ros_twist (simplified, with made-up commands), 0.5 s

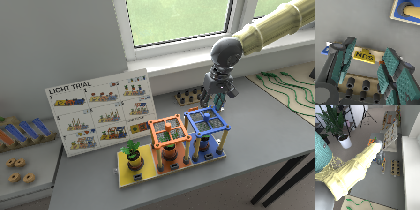R 737 -233 91, 11 -7 -99, 51 86 -1, 48. Base. Camera 491 210 517, 61 -44 -66, -64 -77 -8

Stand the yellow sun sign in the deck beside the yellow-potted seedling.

twist: {linear: {x: 0.006, y: -0.004, z: -0.051}, angular: {x: 0.00, y: 0.00, z: 0.00}}
gripper: {position: 0.048}
cmd_vel: {linear: {x: 0.000, y: 0.000}, angular: {z: 0.000}}
